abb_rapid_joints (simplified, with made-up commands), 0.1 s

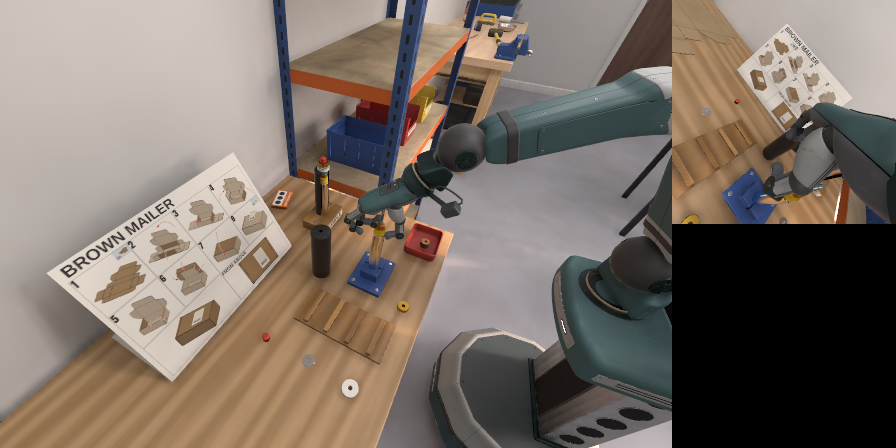R joints -16 11 101 30 4, 598 168 992, 1 5 -100, 98 21 2, 26, tips 16 19 107, 16 76 108, 6 43 74. Torso joints 486. Base. Camera 526 598 1440, 24 -68 -70, -93 -36 3
MoveAbsJ [-15.5,11.2,100.8,29.9,4.5], v10, fine, tool0;
g_MoveTo 26.1;
Set_thumb [16.3,18.6,107.1];
Set_index [16.4,75.9,107.7];
Set_middle [6.2,43.4,74.2];
Set_torso [486.1];
Set_base [0.0,0.0,0.0];

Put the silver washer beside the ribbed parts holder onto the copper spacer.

MoveAbsJ [-18.7,14.4,101.2,26.2,6.8], v300, fine, tool0;
g_MoveTo 25.2;
Set_thumb [16.3,19.6,106.1];
Set_index [16.2,74.8,107.2];
Set_middle [5.8,43.4,73.9];
Set_base [0.1,0.0,0.0];
